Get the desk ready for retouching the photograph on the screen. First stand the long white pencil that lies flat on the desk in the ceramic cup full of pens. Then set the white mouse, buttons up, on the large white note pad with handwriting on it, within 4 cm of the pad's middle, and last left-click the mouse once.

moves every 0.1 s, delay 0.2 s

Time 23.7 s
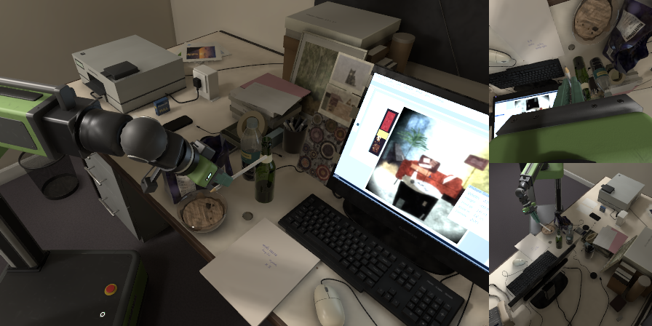C541 R483632386545578543431500572007e429579364

hold
R514501500494498496500
R528501501488496491500
R542500506480493485500
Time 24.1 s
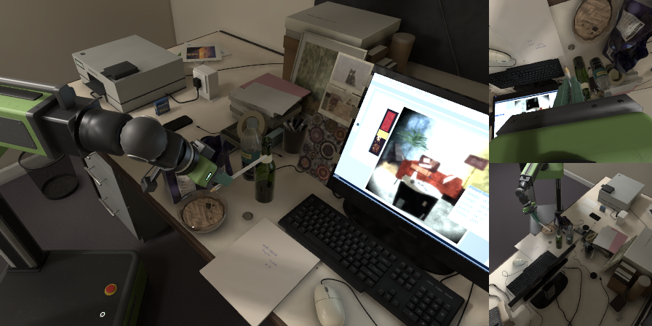C541 R483631386545578543431500572007e429579364

R548496512475490481500
R547491520473487479500
R543487527473484479500
R535484533473482479500
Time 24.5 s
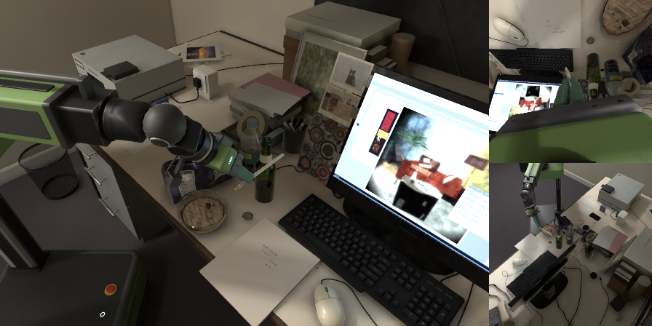C541 R498631388556578529427530561007e435579372

R529481538473480480500
R523480542473479480500
R519479546474479481500
R515480548474478483500
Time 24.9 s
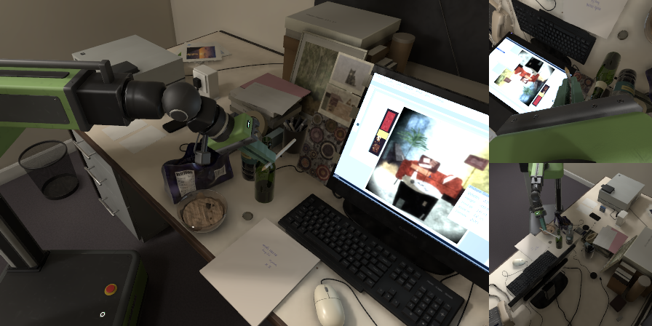C541 R510626400569570518428564528007e439579388

R512481550474478484500
R509482551473478484500
R507483553473478485500
R505484554473478486500
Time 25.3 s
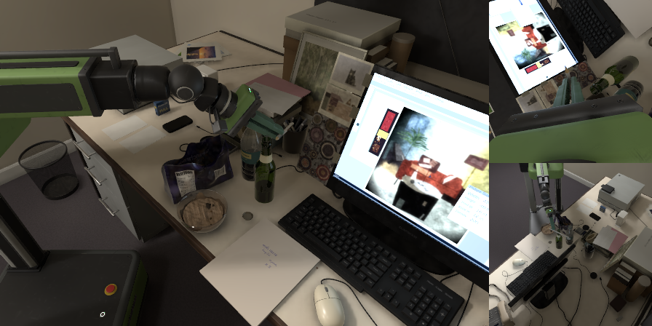C541 R516620417578560516441580486007e439579403

R505486554472478486500
R505487555472478487500
R505489555471478488500
R506491556471478488500
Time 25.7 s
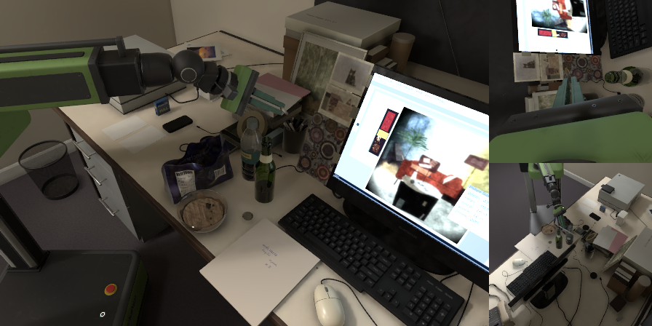C541 R518614437583552518465575444007e438579418

R508492556471479489500
R511494556470480489500
R514496557469480489500
R517497558469481490500
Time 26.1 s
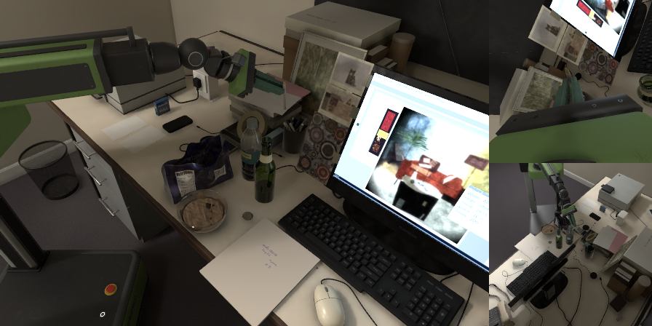C541 R521611457585548522493552415007e440579433

R520498557470482491500
R519499547474486492500
R515500535481490494500
R509499520489494497500
